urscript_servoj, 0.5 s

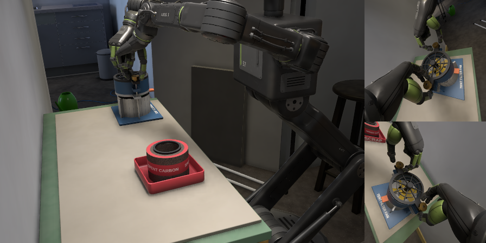R joints 107 64 -89 109 94 -68 16, 480 -232 171, -1 0 -100, 84 53 -1, 31, tips 15 24 124, 24 70 125, 7 70 125, -10 40 65, -21 39 59. L joints 113 18 -98 94 96 -54 27, 476 -71 171, 0 -1 -100, -61 79 0, 31, tips 16 -23 124, 24 -69 125, 6 -70 125, -10 -40 63, -22 -40 59. Torso joints 334. Base. Camera 672 1103 486, -26 -89 -38, -95 30 -4
servoj([1.8728, 1.1090, -1.5565, 1.9053, 1.6353, -1.1781, 0.2746]) # right
rq_move(173) # right
set_thumb([0.015, 0.024, 0.124]) # right
set_index([0.024, 0.070, 0.125]) # right
set_middle([0.007, 0.070, 0.125]) # right
set_ring([-0.010, 0.040, 0.065]) # right
set_little([-0.021, 0.039, 0.059]) # right
servoj([1.9737, 0.3190, -1.7127, 1.6470, 1.6719, -0.9349, 0.4776]) # left
rq_move(172) # left
set_thumb([0.016, -0.023, 0.124]) # left
set_index([0.024, -0.069, 0.125]) # left
set_middle([0.006, -0.070, 0.125]) # left
set_ring([-0.010, -0.040, 0.063]) # left
set_little([-0.022, -0.040, 0.059]) # left
set_torso([0.334])
set_base([0.000, 0.000, 0.0000])

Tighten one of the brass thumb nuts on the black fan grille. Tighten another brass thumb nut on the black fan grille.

servoj([1.7347, 0.9356, -1.4398, 1.4636, 2.1784, -1.4773, -0.9519]) # right
rq_move(174) # right
set_little([-0.021, 0.039, 0.060]) # right
servoj([2.1844, 0.0567, -1.8789, 1.6306, 1.5228, -1.2979, 1.6443]) # left
set_ring([-0.010, -0.040, 0.066]) # left
set_little([-0.021, -0.039, 0.060]) # left
set_base([0.000, 0.000, -0.0001])
